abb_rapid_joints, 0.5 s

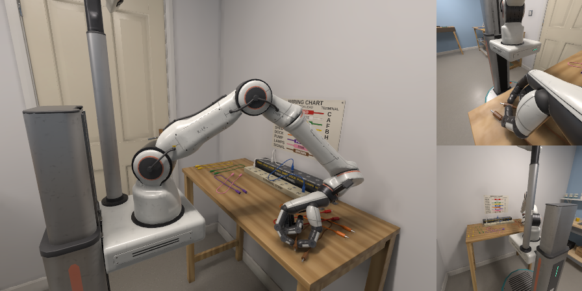R joints 27 49 83 -150 -117 79, 407 -279 11, -44 -35 -83, -62 79 0, 0, tips 25 52 154, 26 79 156, 9 62 91, -14 59 81, -31 59 73. Torso joints 556. Base. Camera -81 -642 472, 48 84 -24, 87 -50 1
MoveAbsJ [27.0,49.4,83.2,-149.7,-117.0,79.1], vmax, fine, tool0;
g_MoveTo 0.0;
Set_thumb [24.6,52.2,153.7];
Set_index [26.0,79.2,156.2];
Set_middle [9.1,62.0,90.9];
Set_ring [-14.3,58.7,80.8];
Set_little [-30.9,59.0,73.3];
Set_torso [556.0];
Set_base [0.0,0.0,0.0];

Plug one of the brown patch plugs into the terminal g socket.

MoveAbsJ [36.9,34.4,86.3,-136.1,-112.6,68.9], vmax, fine, tool0;
g_MoveTo 0.2;
Set_thumb [25.3,60.4,150.7];
Set_index [27.1,72.3,152.8];
Set_middle [9.1,63.4,89.4];
Set_ring [-14.2,60.6,79.3];
Set_little [-30.8,59.9,72.0];
Set_base [0.0,0.1,0.0];
